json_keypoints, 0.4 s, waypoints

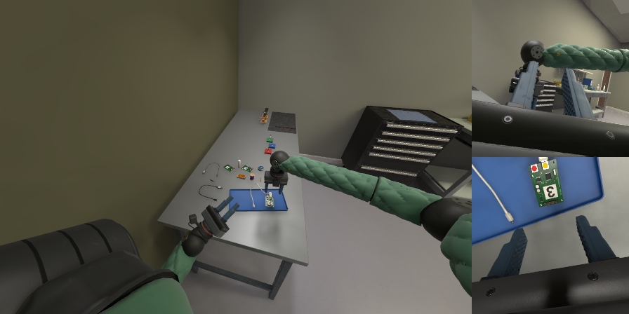R 730 168 138, -1 1 -100, 39 -92 -1, 62. L 460 252 286, 79 -36 49, -41 -91 -1, 31. Camera 135 47 785, 69 41 -59, 51 -86 0
{"right": {"points": [730.6, 166.8, 257.7, 713.9, 205.2, 138.1, 745.5, 129.8, 137.4]}, "left": {"points": [364.7, 296.0, 227.1, 449.3, 229.1, 285.5, 470.1, 275.3, 286.3]}}

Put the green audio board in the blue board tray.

{"right": {"points": [731.6, 166.9, 287.5, 714.6, 205.2, 167.9, 746.1, 129.8, 167.2]}, "left": {"points": [364.8, 296.1, 227.0, 449.4, 229.3, 285.5, 470.2, 275.5, 286.2]}}
